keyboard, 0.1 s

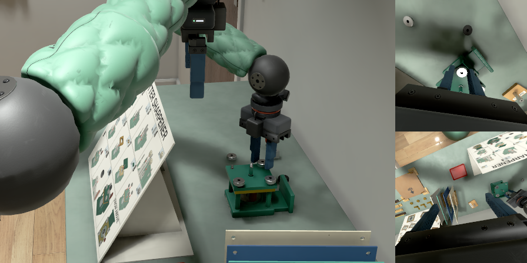R 3 403 960, 0 100 0, -7 0 100, 110. L 163 749 1292, 0 100 0, 69 0 -72, 31. Camera 845, 1 46 89, 100 -2 0

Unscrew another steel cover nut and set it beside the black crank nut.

L> e11
